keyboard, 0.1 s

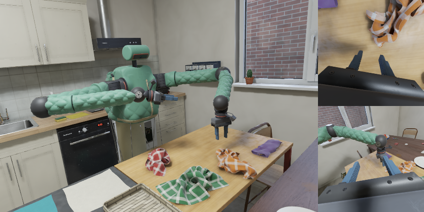R 67 226 1146, 96 20 19, 20 -2 -98, 69. L 335 482 1129, 1 100 0, -94 1 -33, 48. Base. Camera 707, -2 23 97, 100 8 0

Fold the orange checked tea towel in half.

R> a7 r6 w5 i1 e1 l2 L> a4 f3 s4 q3
